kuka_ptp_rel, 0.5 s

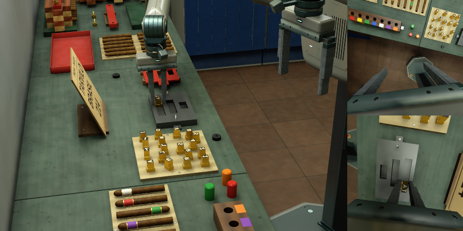R joints 96 60 -107 114 -92 78 -14, 533 -349 39, 0 0 -100, 93 -37 0, 26. L joints 120 51 -89 120 119 -101 72, 460 248 325, 0 0 -100, 0 -100 0, 128. Torso joints 703. Base. Camera 1361 1184 921, -44 -76 -48, -86 51 -3

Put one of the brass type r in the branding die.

R: PTP_REL {A1 4.35, A2 -1.76, A3 -0.18, A4 0.37, A5 3.62, A6 2.16, A7 1.43}
L: PTP_REL {A1 0.04, A2 -0.04, A3 0.02, A4 -0.13, A5 0.05, A6 -0.08, A7 -0.06}
SET_torso({t1 -0.9})
